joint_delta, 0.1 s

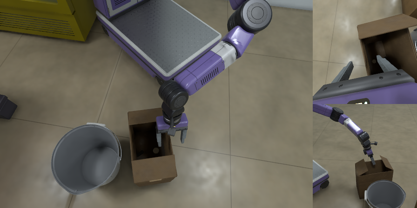R joints 22 63 97 68 -49 -67 -68, 679 -529 299, 26 -17 -95, -55 -84 0, 85. Torso joints 15. Camera 785 -725 1047, -33 32 -89, 67 75 2

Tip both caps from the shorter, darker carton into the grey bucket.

R524468505435517548510500
